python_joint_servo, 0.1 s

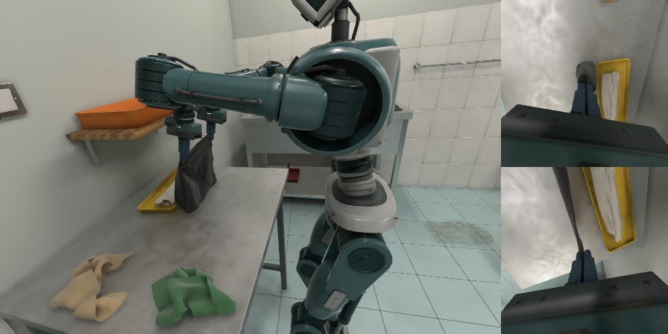R joints 94 47 -93 104 80 -81 -32, 510 -205 1047, 25 0 -97, 97 -1 25, 2. L joints 102 7 -105 80 93 -83 150, 511 7 1047, 17 14 -98, 97 -20 14, 2. Torso joints 466. Base. Camera 64 645 1330, 29 -86 -42, -96 -27 -10
right.servo_j([1.633, 0.828, -1.630, 1.809, 1.401, -1.407, -0.566])
right.gripper.move(0.002)
left.servo_j([1.786, 0.125, -1.838, 1.393, 1.615, -1.451, 2.624])
left.gripper.move(0.002)
torso.move(0.466)
base.move(0.000, 0.000, 0.000)

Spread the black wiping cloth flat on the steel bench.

right.servo_j([1.606, 0.873, -1.643, 1.910, 1.361, -1.394, -0.502])
right.gripper.move(0.000)
left.servo_j([1.769, 0.157, -1.846, 1.490, 1.615, -1.427, 2.633])
left.gripper.move(0.001)
